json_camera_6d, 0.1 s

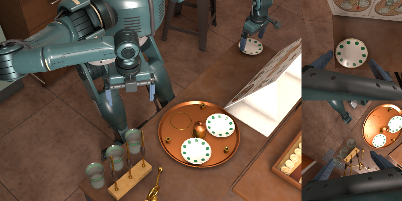R -58 -6 1096, 1 65 76, 99 -13 10, 110. L 434 -253 1618, 1 63 78, -77 50 -40, 110. Base. Camera 1119, -1 -64 -77
{"right": {"position": [-0.058, -0.006, 1.096], "rotation": [-0.169, -0.750, 0.639, 0.986, -0.134, 0.104], "gripper": 0.110}, "left": {"position": [0.434, -0.253, 1.618], "rotation": [0.642, 0.592, -0.487, -0.767, 0.500, -0.402], "gripper": 0.110}, "base": [0.000, 0.000, 0.000]}

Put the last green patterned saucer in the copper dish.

{"right": {"position": [-0.058, -0.006, 1.096], "rotation": [-0.169, -0.750, 0.639, 0.986, -0.134, 0.104], "gripper": 0.110}, "left": {"position": [0.435, -0.244, 1.628], "rotation": [0.642, 0.592, -0.486, -0.766, 0.501, -0.402], "gripper": 0.110}, "base": [0.000, 0.000, 0.000]}
